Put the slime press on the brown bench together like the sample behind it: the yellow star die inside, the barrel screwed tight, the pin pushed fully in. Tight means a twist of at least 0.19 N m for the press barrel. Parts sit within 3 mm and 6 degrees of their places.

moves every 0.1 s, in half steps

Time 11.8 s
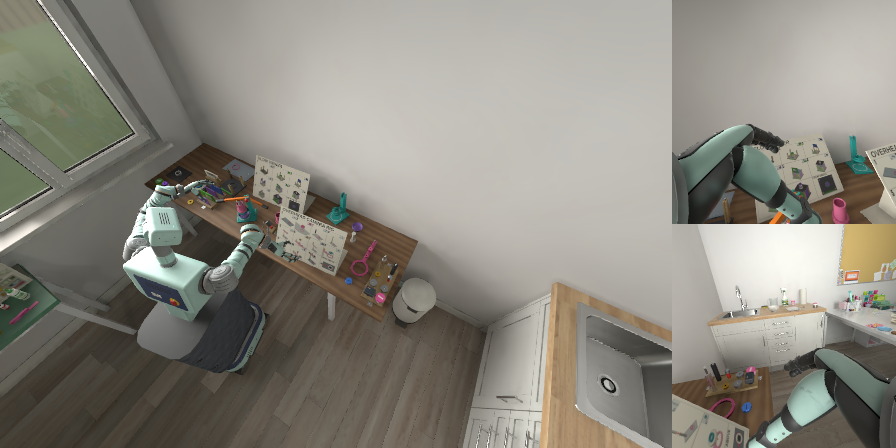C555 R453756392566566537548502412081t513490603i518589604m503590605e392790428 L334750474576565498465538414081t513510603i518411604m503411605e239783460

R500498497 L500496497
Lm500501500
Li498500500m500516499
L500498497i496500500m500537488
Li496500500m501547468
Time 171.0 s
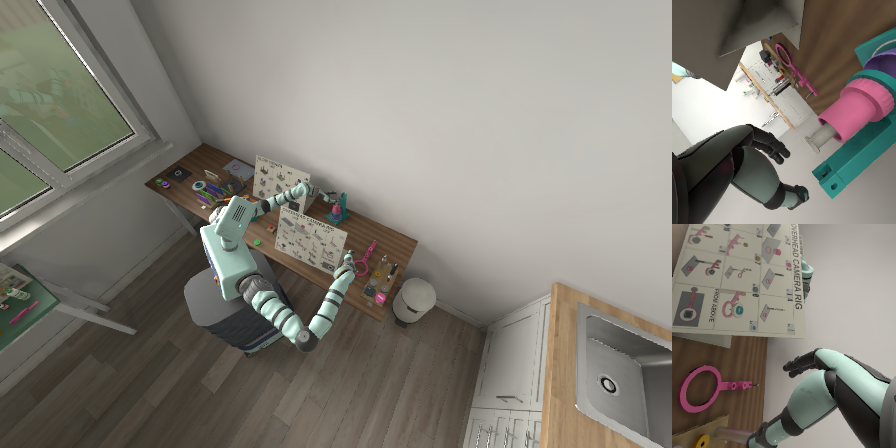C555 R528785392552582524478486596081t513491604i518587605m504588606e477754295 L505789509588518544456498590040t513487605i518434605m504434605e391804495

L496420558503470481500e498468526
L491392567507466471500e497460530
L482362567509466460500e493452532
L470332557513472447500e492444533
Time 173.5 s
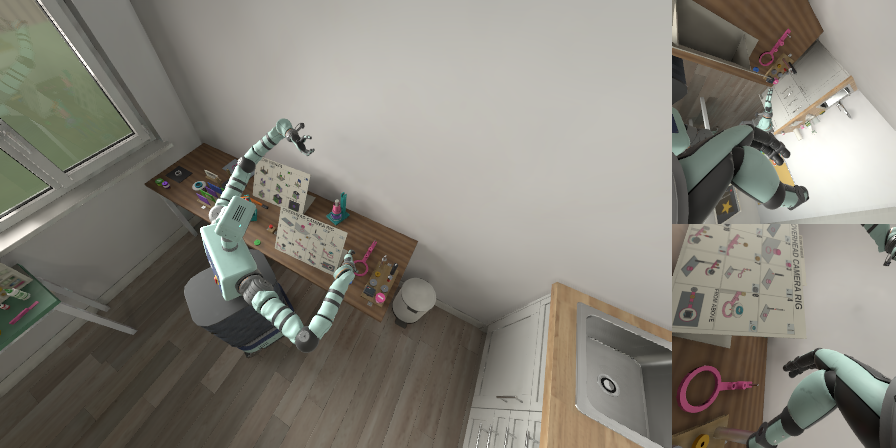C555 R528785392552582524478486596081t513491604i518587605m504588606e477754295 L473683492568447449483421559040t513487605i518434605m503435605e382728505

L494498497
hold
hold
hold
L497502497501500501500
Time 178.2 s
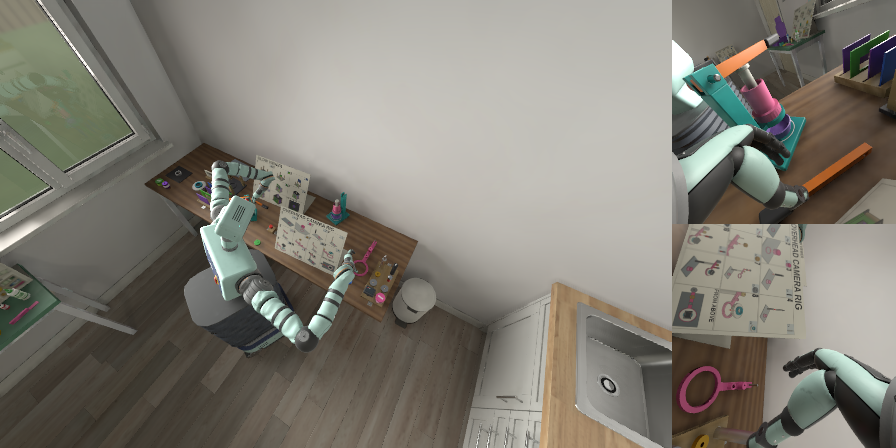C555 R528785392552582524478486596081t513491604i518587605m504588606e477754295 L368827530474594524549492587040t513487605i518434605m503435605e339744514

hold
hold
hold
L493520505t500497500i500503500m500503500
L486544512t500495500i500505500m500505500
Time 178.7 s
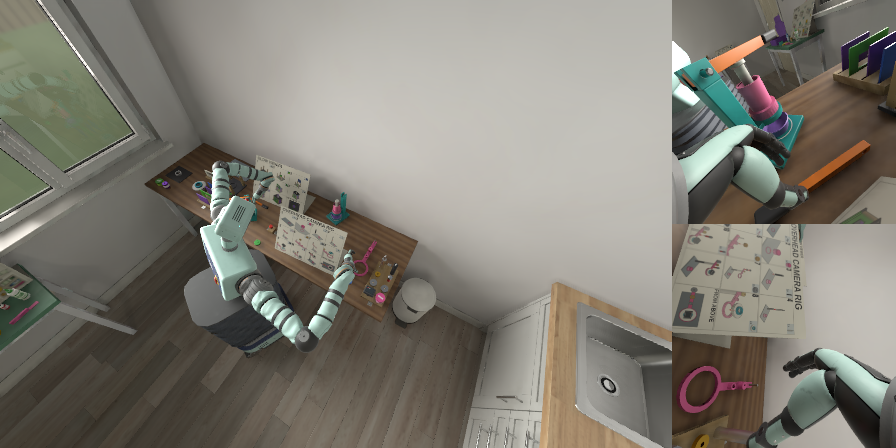C555 R528785392552582524478486596081t513491604i518587605m504588606e477754295 L367830531474594524549492587037t513486605i518436605m503436605e340745514

L486548512t500495500i500505500
L488542511501502499500t500498500i500502500m500502500
L488532508t500495499i500503500m500501500
L490522505t500498500m500502500
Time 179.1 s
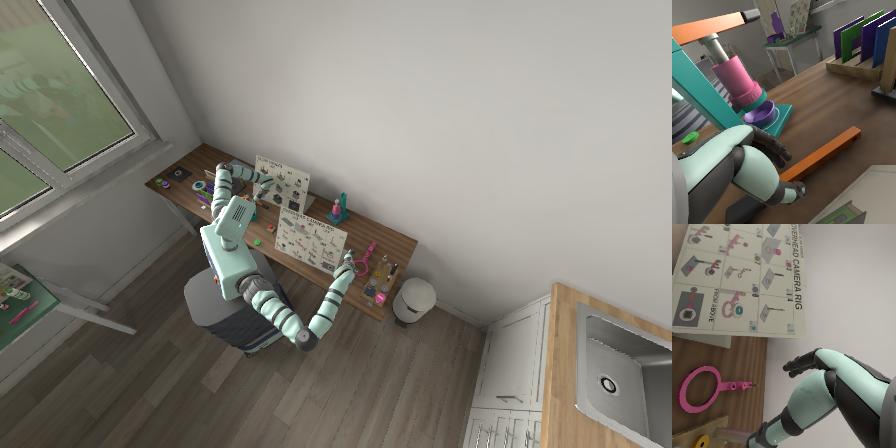C555 R528785392552582524478486597081t513491604i518587605m504588606e477754295 L365839534474594524550491586028t513481604i518440605m503439605e342749516

L494510500t500497500m500501500
Lt500494499i500504499m500503500
Lt499500500i501500500m500500501
Lt500501500i500499500
Lt500499501i500501501m500502501
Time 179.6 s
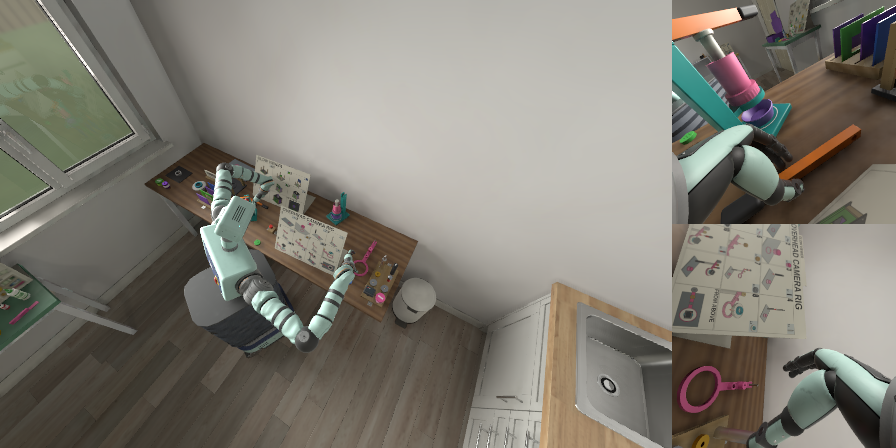C555 R528785392552582524478486596081t513491604i518587605m504588606e478754295 L364840534474594524550491586025t513479604i518442605m503442605e343750516

L499500501t500496500i500504500m500504500
Lt500495500i500505500
Lt500494500i500506500m500504500
Li500505500m500504501
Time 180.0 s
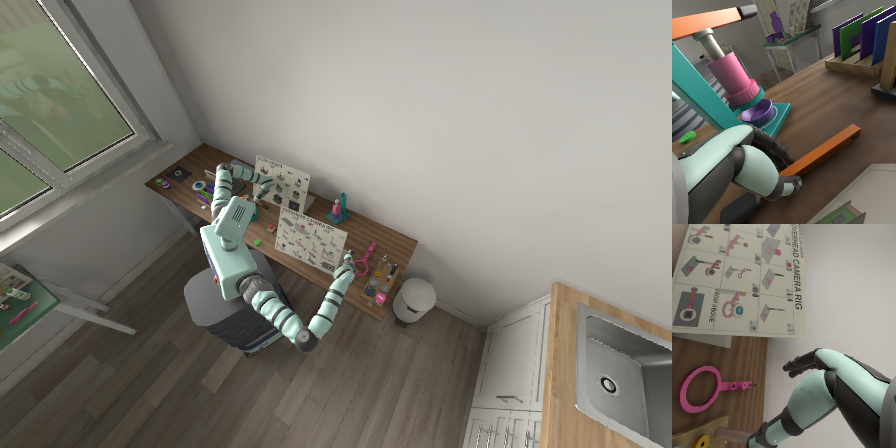C555 R528785392552582524478486596081t513491604i518587605m504588606e478754295 L364840534474594524550491586014t513473605i518447606m504446604e343750516

Lt500495500i500505500
Lt500495500i500506500m500504501
Lt500500499i500501500m500504501
Lt500500499m500505500
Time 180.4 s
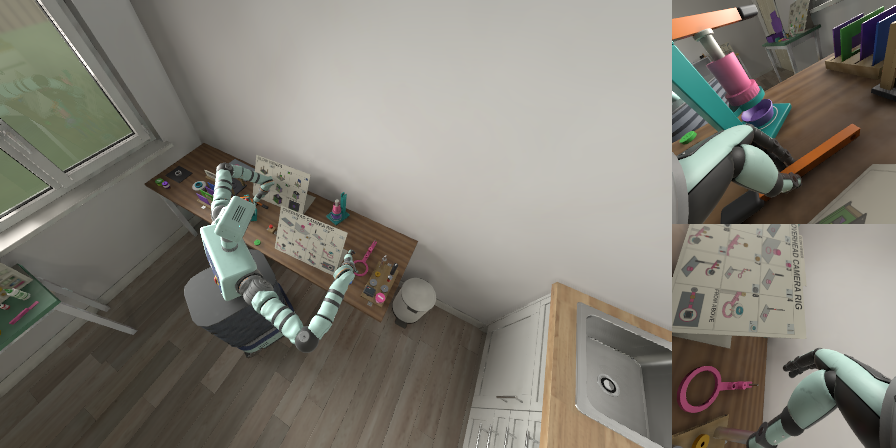C555 R528785392552582524478486596081t513491604i518587605m504588606e478754295 L364840534474594524550491586010t513473605i518450606m504450606e343750516

Lt500493498i500505498m500500499
Lt501487497i499508498m500501499
Lt501482495i499510497m500502499
Lm500503499
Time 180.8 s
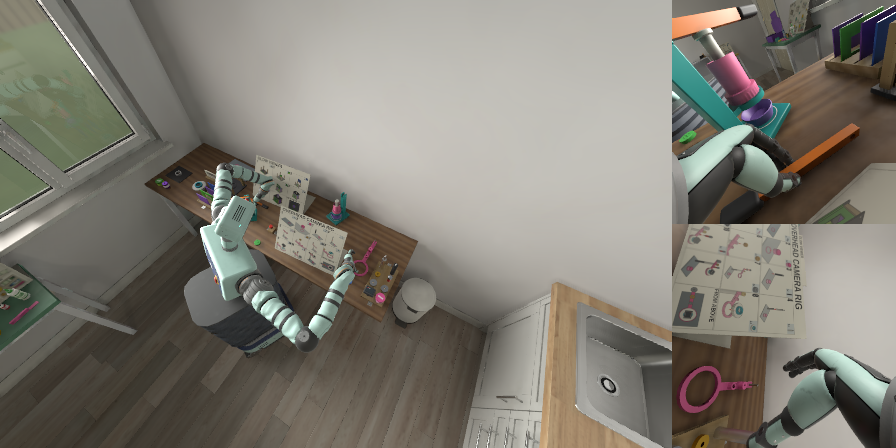C555 R528785392552582524478486596081t513491604i518587605m504588606e478754295 L364840534474594524550491586007t513471605i518451606m504450605e343750516

Li499511496
hold
hold
L499482499e503490497
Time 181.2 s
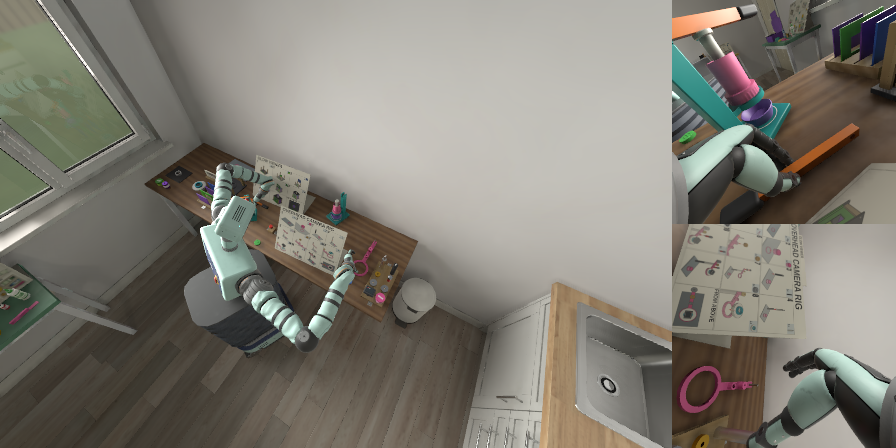C555 R528785392552582524478486597081t513491604i518587605m504588606e478754295 L364840534474594524550491586007t512471605i517451606m503450605e343750516

L499464499e494480495
L499452499t502489497i500508497m500503499
L499450499
L499468499t502488496i500509497
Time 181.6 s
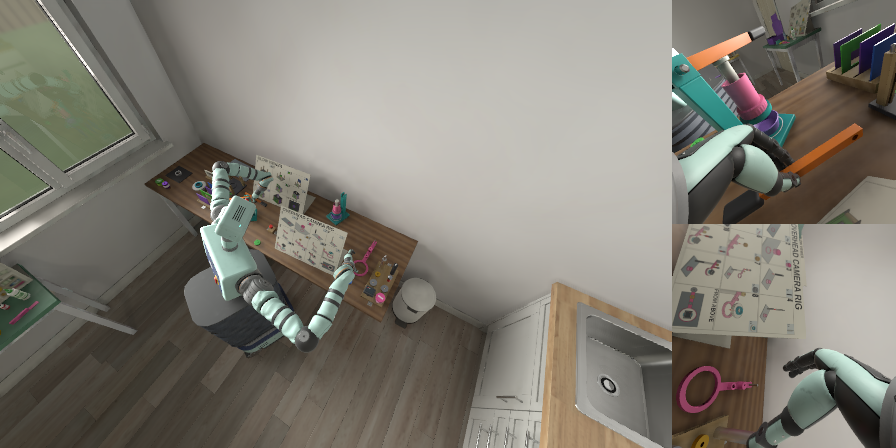C555 R528785392552582524478486596081t513491604i518587605m504588606e477754295 L364831534475594525550491586008t512471605i517451606m503449605e339745514

L499488499t502486495i500510496m500504498
Lt502485495i500511496
hold
hold
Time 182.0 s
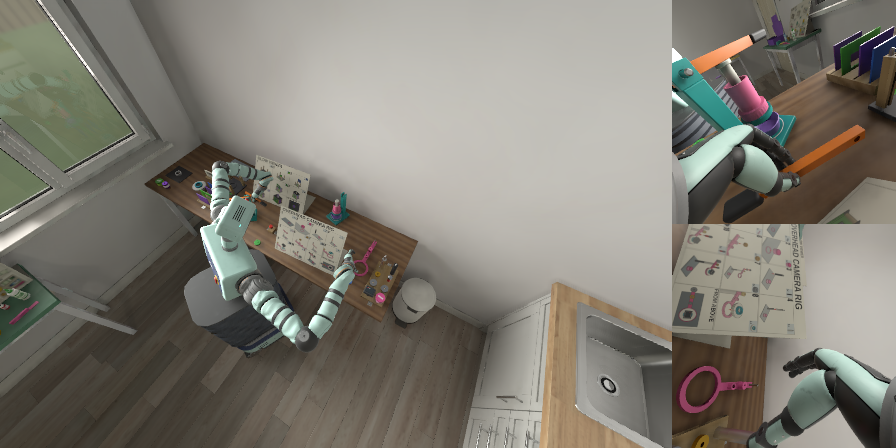C555 R528785392552582524478486597081t513491604i518587605m504588606e478754295 L364830534474594524550491586007t512470605i519451606m503449605e339745514

Ri499501500m500495500 Lt503485495m500505498
Rt500499500i498501500m500475495
Rt500498500i496501499m500455477
Ri496502499m501457463
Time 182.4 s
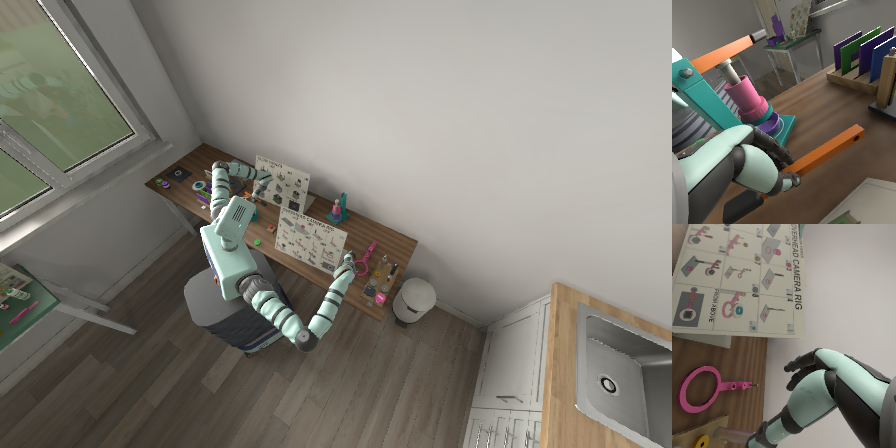C555 R528785392552582524478486597067t513490603i515588604m501552593e477754295 L364830534474594524550491586007t512470605i519451606m503450605e339745514

Rm504475466
Rm502492478
Rm500498491
Rm500499495
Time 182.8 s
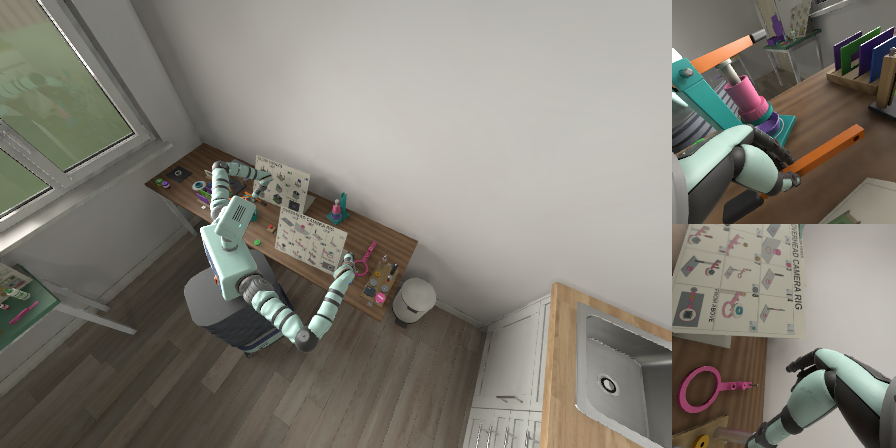C555 R528785392552582524478486596061t513490603i513589604m505537564e477754295 L364830534474594524550491586007t512470605i519451606m503450605e339745514

hold
R499496499500498497500
R496494502498494493500
R493494505495488488500
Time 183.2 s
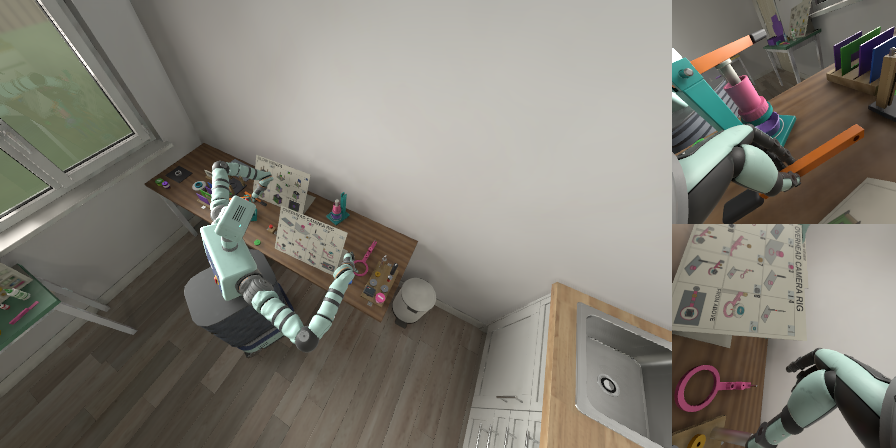C555 R528784393554580525474488596061t513490603i513589604m505537562e478754295 L364830534474594524550491586007t512470605i519451606m503450605e339745514

R492492506492482479500
R491488510489476474500e508498510
R488484513487470467500e508496510
R485480516485464460500e509500511
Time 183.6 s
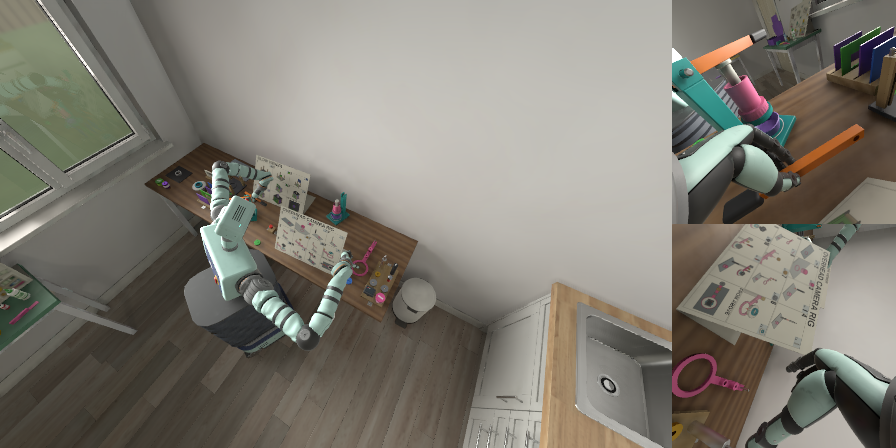C555 R526782396566569530454505589061t513490603i513589604m505537562e479753297 L364830534474594524550491586007t512470605i519451606m503450605e339745514

R483478519482458454500e511496515
R481474524482454449500e511494515
R479470527479448443500e512494516
R475468528478442437500e511490518
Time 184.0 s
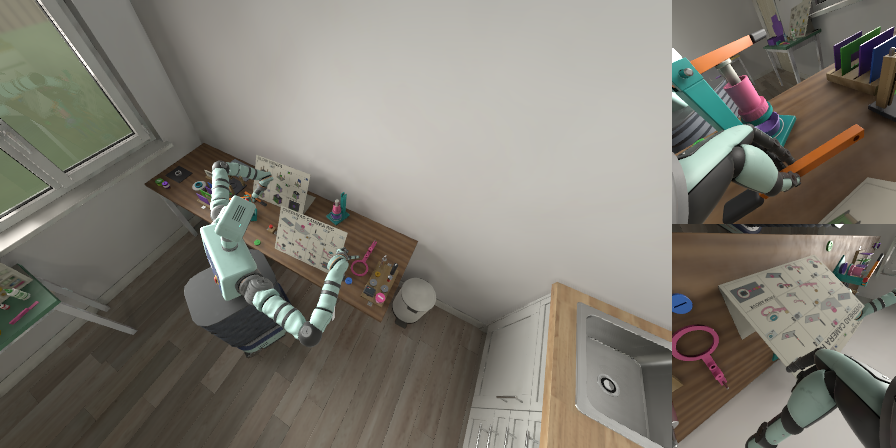C555 R523775402575545549434541563061t513490603i513589604m505537562e480752300 L364830534475594524550491586007t512470605i519451606m503450605e339745514

R469466531478438432500e512492519
R463464532477434428500e511490518
R456460533475430423500e509482519
R452460535475426421500e509480519
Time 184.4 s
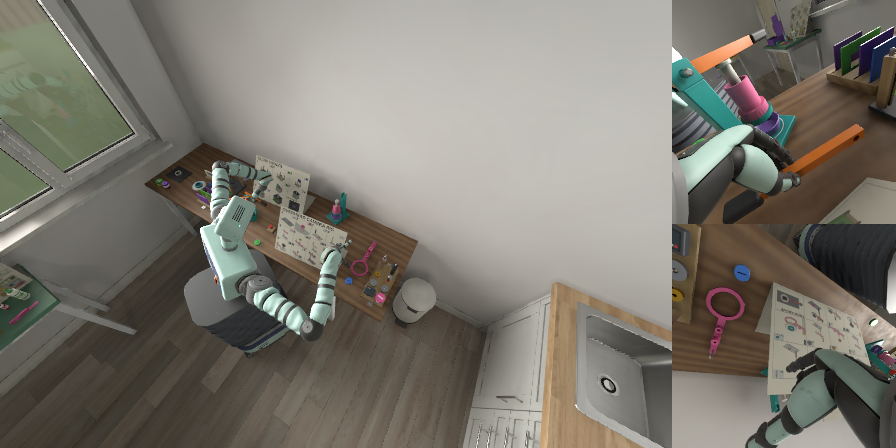C555 R514767411558518579450584518061t513490603i513589604m505537562e482748303 L364830534474594524550491586007t512470605i519451606m503450605e339745514

R446462532475422418500e510482522
R441464530473418414500e508480521
R436466526474416412500e507478522
R432470522474416412500e504474520
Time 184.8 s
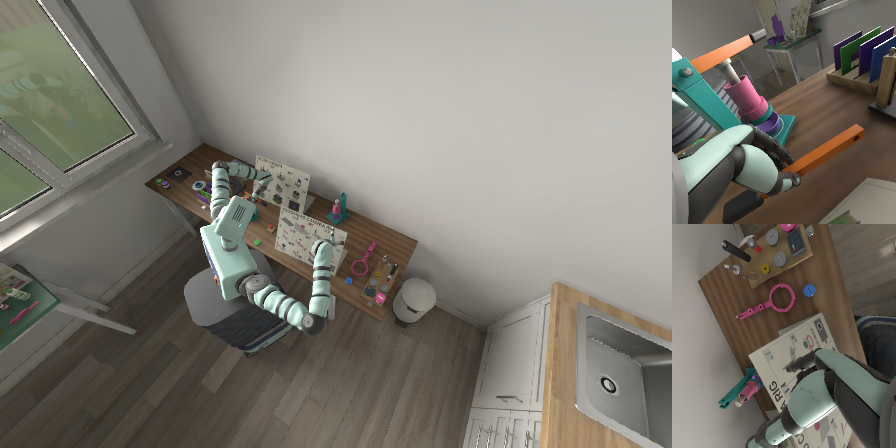C555 R499760418509513599514598485061t513490603i513589604m505537562e483743307 L364830534474594524550491586007t512470605i519451606m503450605e339745514

R430476515473416414500e502472518 Lt504485495i498512496m501505498
R431482508470414414500e501470517
R435488500469414415500e500470518
R439492493469416418500e497470516
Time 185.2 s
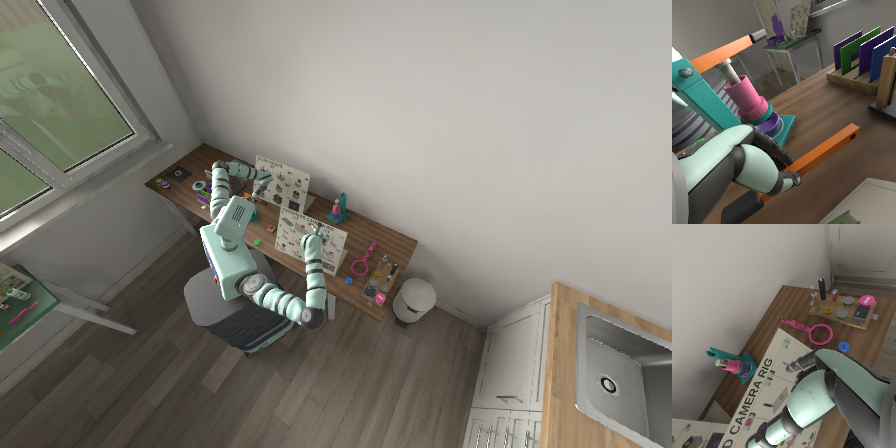C555 R483758420466545582577563497061t513490603i513589604m505537562e483736311 L364830534474594524550491586007t514471605i518451606m504450605e339745514

R444496487469418421500e494470513
R452498481468420422500e493472510
R459500477467424427500e492470509
R466500475467428432500e490470508 L500496497
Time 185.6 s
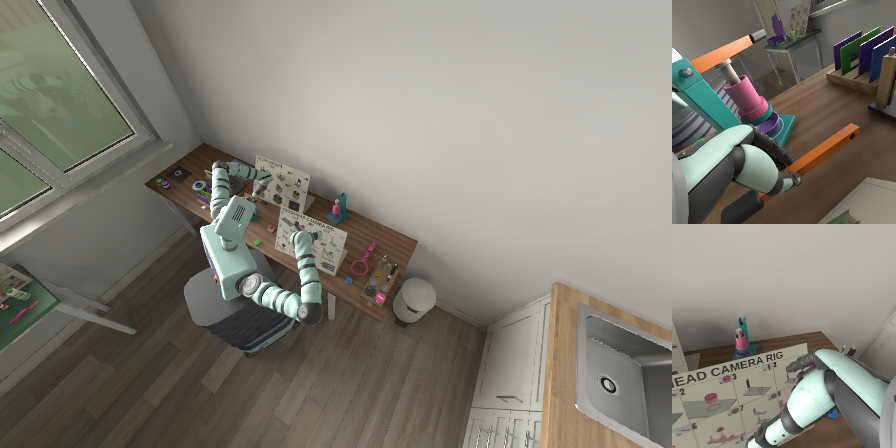C555 R473759414466584543590516540061t513490603i513589604m505537562e481729313 L364830534475594524550491586007t514471605i517451606m504450605e339745514

R473500473467432435500e490474508
R479500473467436441500e489474506
R484498472469442445500e489476503
R490496472471448452500e489480503 Lt501485495i499512495m500503498
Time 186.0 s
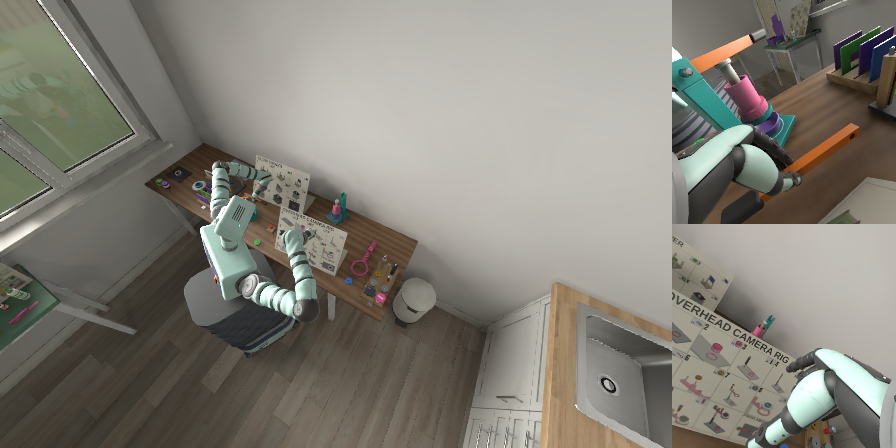C555 R469760408496599510564495577061t513490603i513589604m505537562e478723313 L364831534475594524550491586007t514471605i517451606m504450605e339745514

R493496475472454456500e490482505
R496494478475460462500e490484502
R498494482477466469500e492486503
R498494485480474474500e494488503
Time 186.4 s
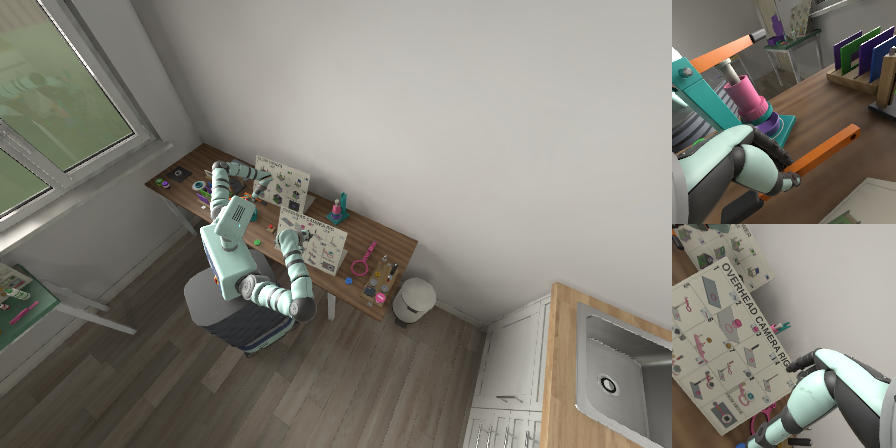C555 R470760403523597494538497593061t513490603i513589604m505537562e476720313 L364831534474594524550491586007t513471605i517451606m504450605e339745514

R498494487486480479500e496490502
R498496490491484486500
R500496492494492492500
hold
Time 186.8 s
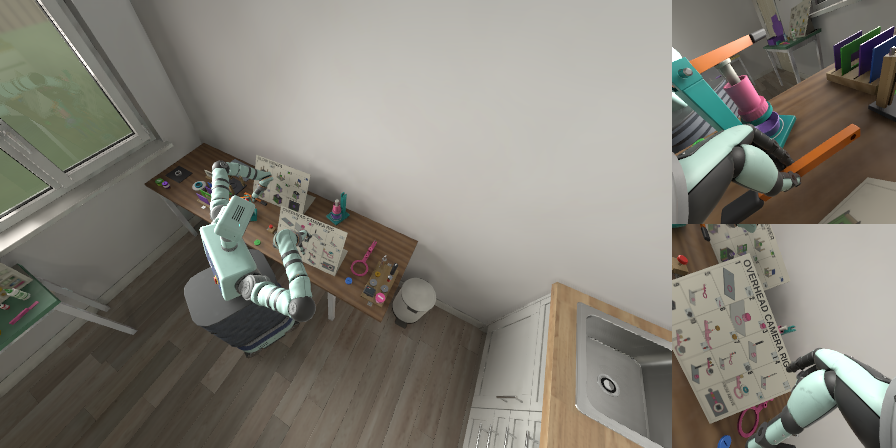C555 R470759401533594490529500596061t513490603i513589604m505537562e475718313 L364831534475594524550491586007t513471605i517451606m504450605e339745514

R500498497499498499500
hold
hold
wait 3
R501498496
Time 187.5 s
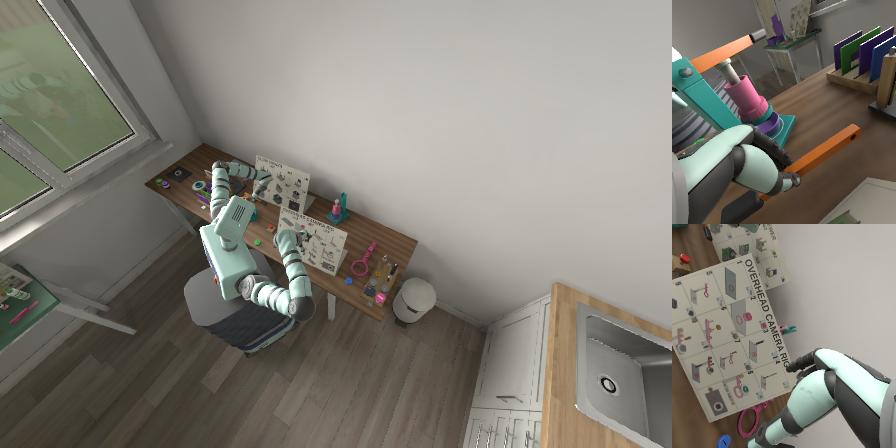C555 R470759402533594490528500596061t513490603i513589604m505537562e475718313 L364831534475594524550491586007t513471605i517451606m504450605e339745514

R503500494
hold
hold
hold
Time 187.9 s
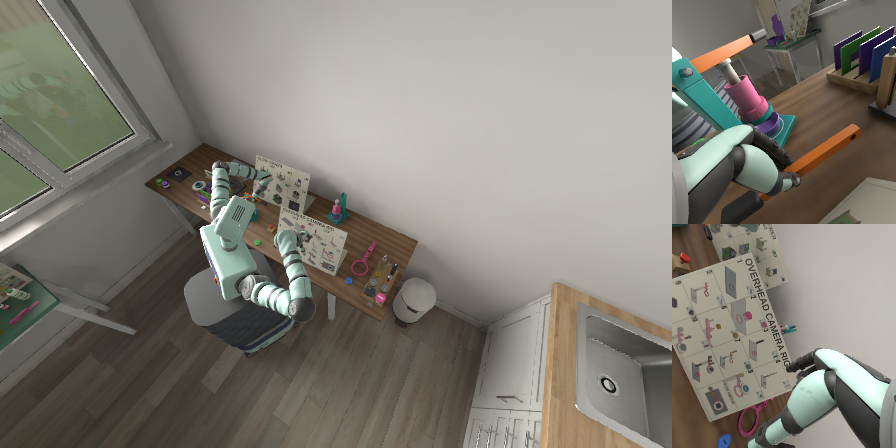C555 R471759401533594490528500596061t513490603i513589604m505537562e475718313 L364831534474594524550491586007t513471605i517451606m504450605e339745514

R483498522500490500500t500510501i500495501
R463500547500480500500t500515501i500489501
R449502565501472501500t500515501i500489501
R443504575501466501500t500505500i500488500e511476577
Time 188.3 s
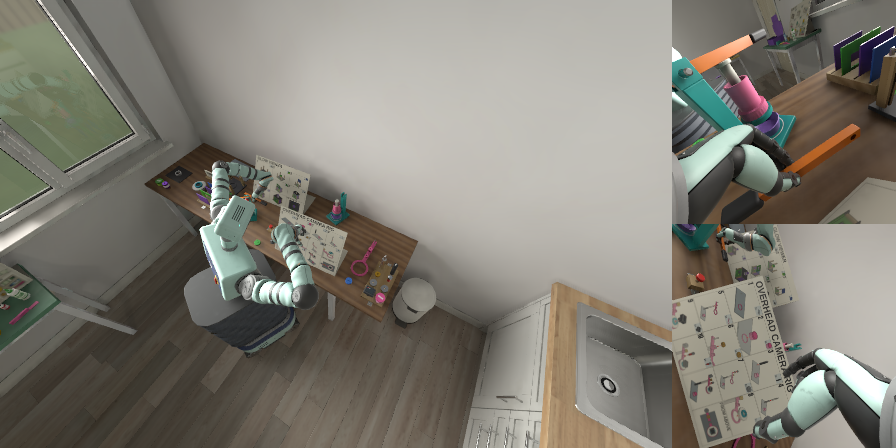C555 R462760413534594495512501599041t513504605i513578605m505537562e477715323 L364831534474594524550491586007t513471605i517451606m504450605e339745514

R436508577501466501500t499504500i499493500
R432512576503468500500t500504500i500497500
R430516574503468500500t500509500i500495501m500500499
R430520571501470501500t500501500i500497500m500500501
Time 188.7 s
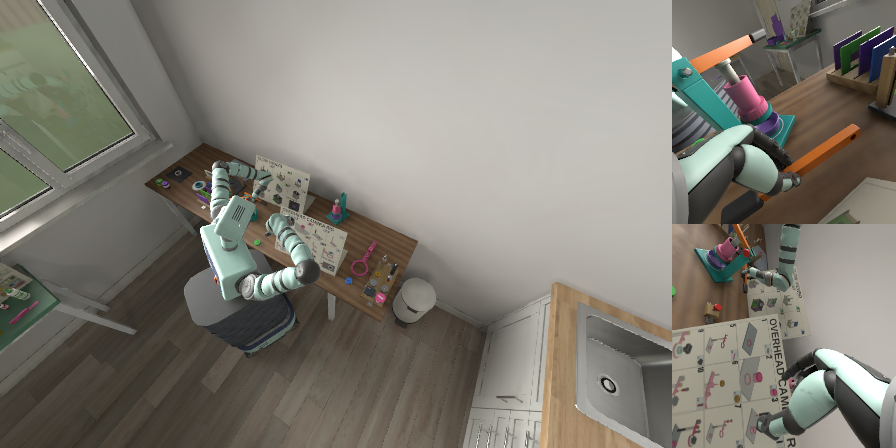C555 R448763431534594503487501599032t513509605i513571606m505537562e478710343 L364831534475594524550491586007t513471605i517451606m504450605e339745514

R428522570501472501500t500503500i500493500m500500499
R427526569503474500500t500497500i500501500m500500501
R427528566503476500500
R428532565503476503500e476512592
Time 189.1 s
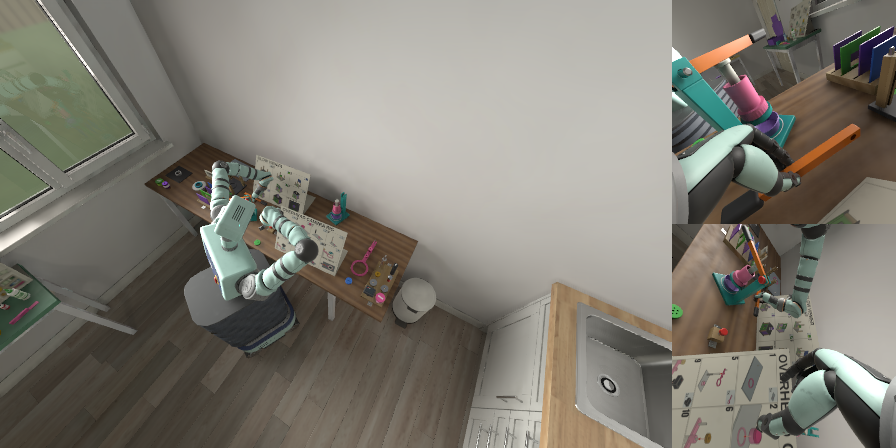C555 R432770447533594509469501595033t513508605i513571606m505537563e475710365 L364831534475594524550491586007t513471605i517451606m504450605e339745514

R428536565503478503500e472518591
R428540562501480501500
R431546559501482501500
R433550556503484500500
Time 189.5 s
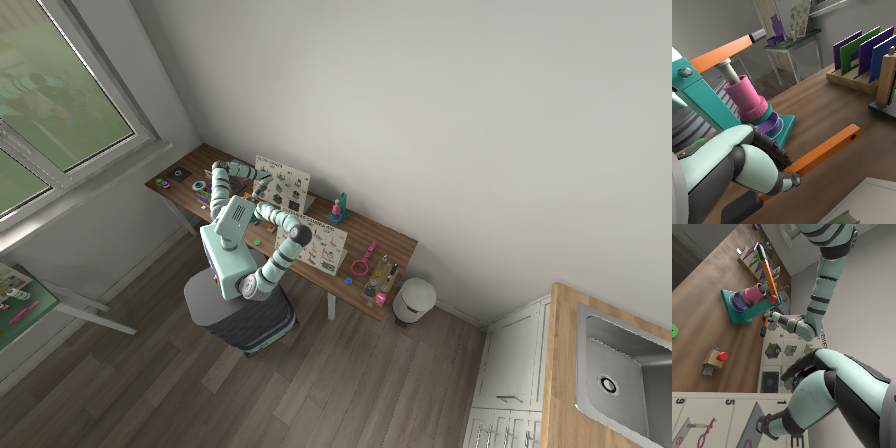C555 R416780461531594514456501590034t513507605i513571606m505537563e468715385 L364831534475594524550491586007t513471605i517451606m504450605e339745514

R435558551503486500500
R436564550503488500500
R444572544503490500500 Lm500503499
R454580536503492503500e470566560
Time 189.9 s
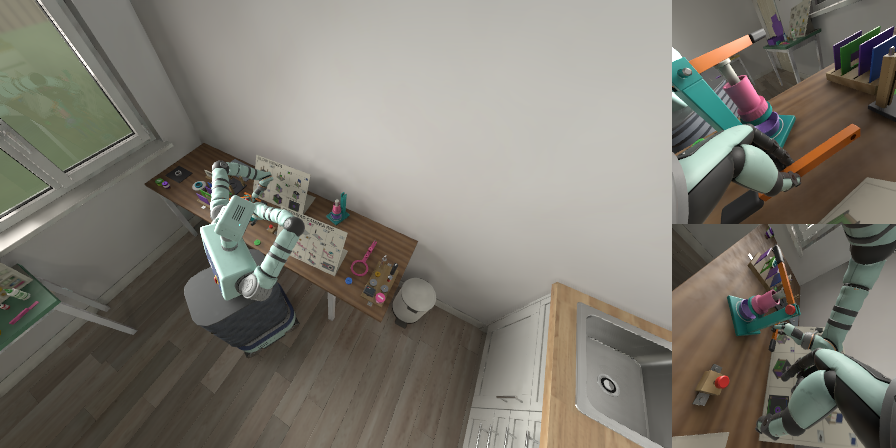C555 R403796472530594516449501586034t513507605i513571606m505537563e458724402 L364831534475594524550491586007t513471605i517451606m504450605e339745514

R467588527503494503500e490590550 Le506504503
R480592517503494500500e501602541
R490578505e504582525
R497556497
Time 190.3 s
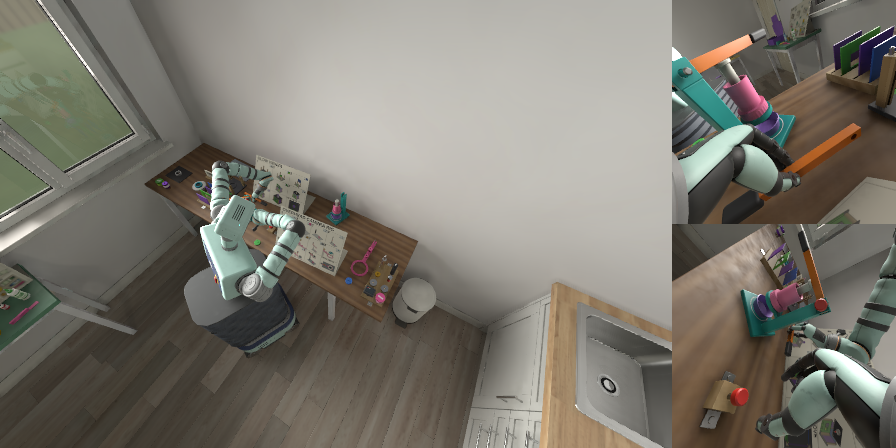C555 R399814475529594518446501584034t513507605i513571606m505537563e456742410 L364831534474594524550491586007t512470605i517451606m504450605e339745514

R500528497
hold
hold
R500498497
hold
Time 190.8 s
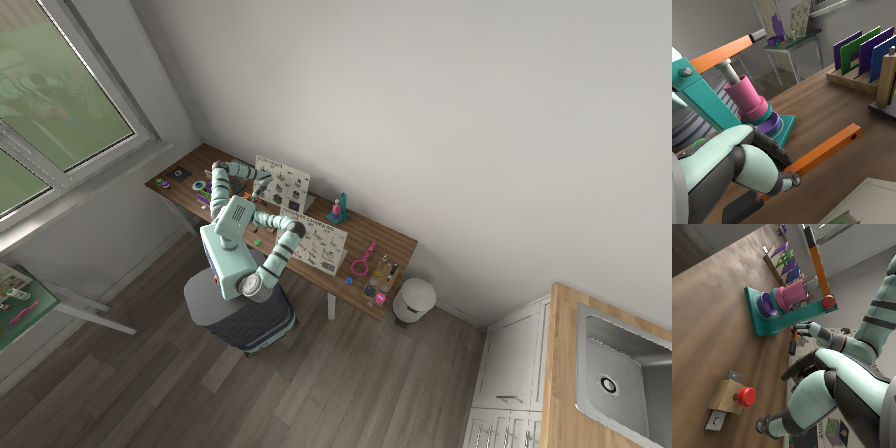C555 R399817476529594518446500584034t513507605i513571606m505537563e457745411 L364831534475594524550491586007t512470605i517451606m504450605e339745514

hold
R500518497t500505500i500496500
R500540497
R500544497i500496500
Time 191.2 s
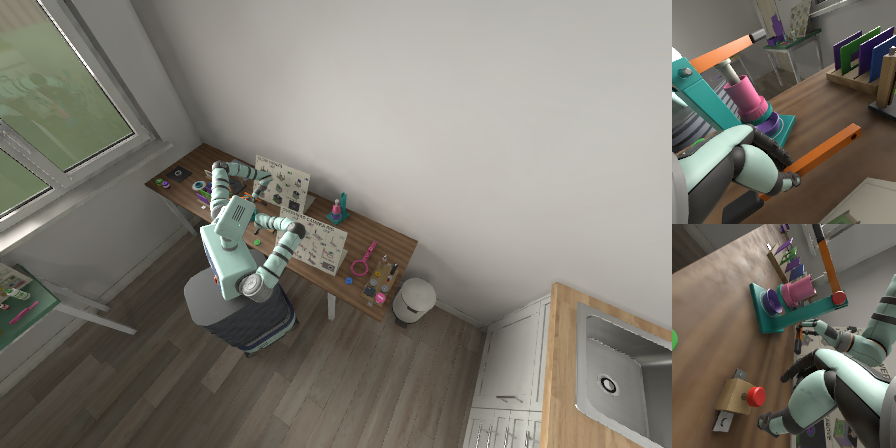C555 R400823476529594518446500584029t513511605i513568606m505537563e456748412 L364831534475594524550491586007t512470605i517451606m504450605e339745514

R500538497t499500500i500499500
R500528497t500504500i500496500m500500499
R500520497t500501500i500498500
R498510496t500502500i500497500
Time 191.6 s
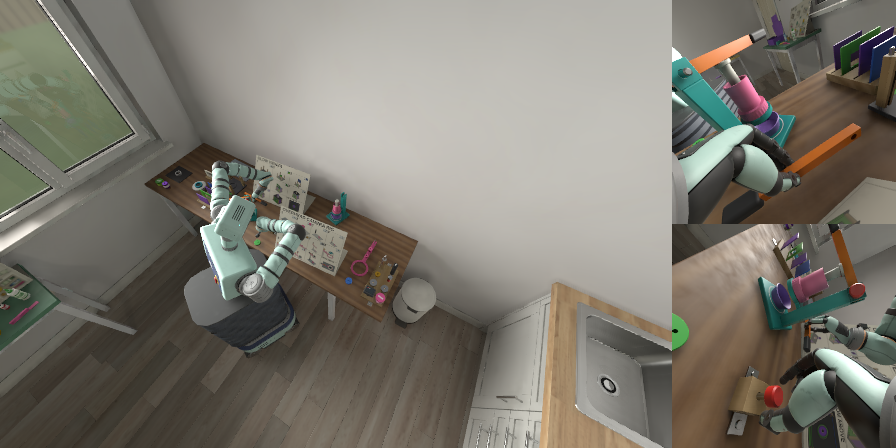C555 R400829476529594518446500584025t513513605i513565606m505537562e456754413 L364831534475594524550491586007t512470605i517451606m504450605e339745514

Rt500506499i500493499m500500499
Rt500501500i500499500m500500501
Ri500501500m500500501
Rt500501500i500498500
Rt500505500i500495500
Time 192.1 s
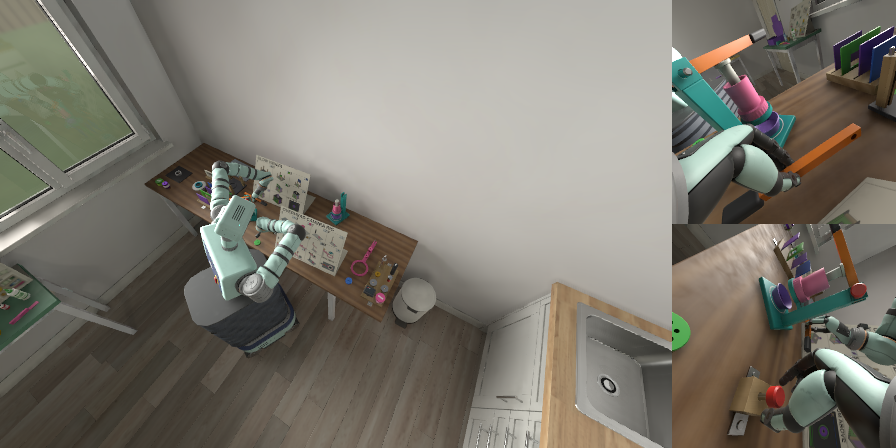C555 R399829476529594518446500584021t513515604i513562605m505537563e456754413 L364831534475594524550491586007t512470605i517451606m504450605e339745514

hold
Rt500505500i500495500
Rt500504500i500495500
Rt500504500i500495500
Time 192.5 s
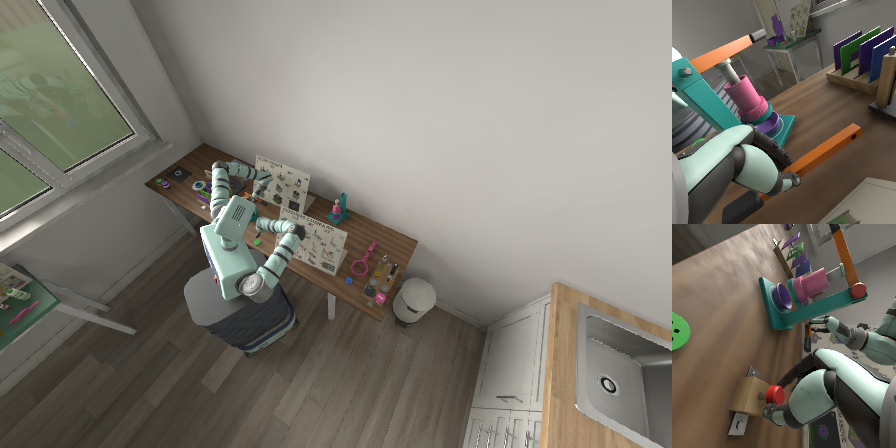C555 R399829476529594518446500584013t513521605i513556606m505537563e456754413 L364831534475594524550491586007t512470605i517451606m504450605e339745514

Rt500504500i500495500
Rt500501499i500497499
Rt500505499i500494498m500500499
Rt500510498i501490497m500500497
Rt501512497
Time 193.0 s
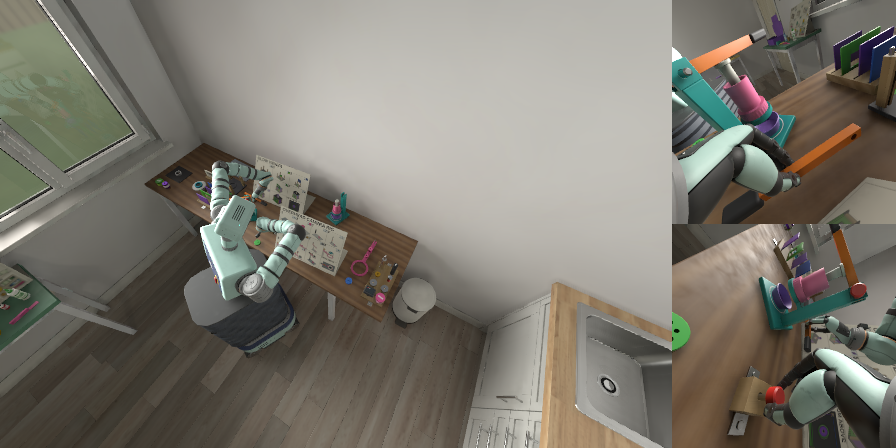C555 R399829476529594518446500584011t513522604i513554605m505537562e456754413 L364831534475594524550491586007t512470605i517451606m504450605e339745514

Rt501512497i502489497m500500497
Rm500500497 Lt501486495m500502499
hold
Rm500500497
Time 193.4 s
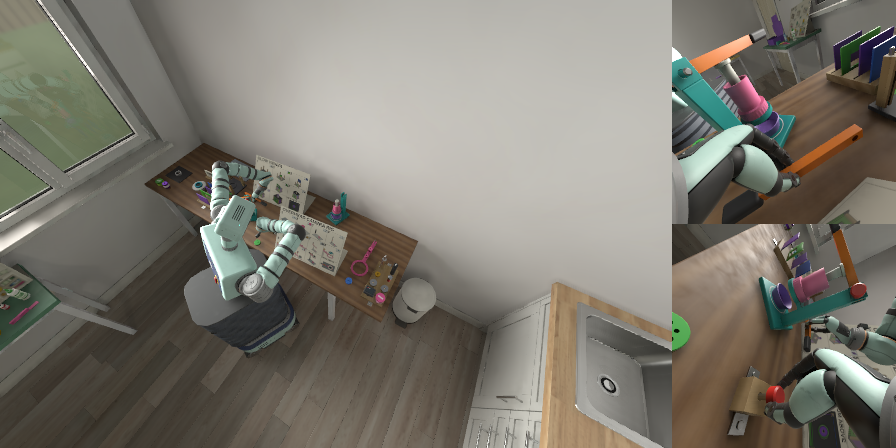C555 R399829476529594518446500584010t513523604i513554605m505537558e456754413 L364831534475594524550491586007t512470605i517451606m504449605e339745514

R500494497
R500482497
R500466497m500500498
R500448497 Lt504486495m500504499
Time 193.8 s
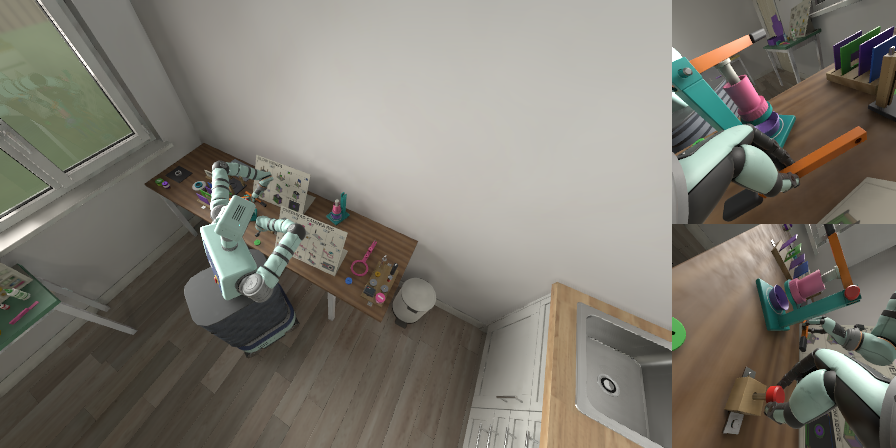C555 R400826476529594519446500584010t513523604i513554605m506537556e456751412 L364831534474594524550491586008t511470605i517452606m504449605e339745514

R500436497
R499440499m500501498e505470491
R500454497e504478493
R500474497e501486496
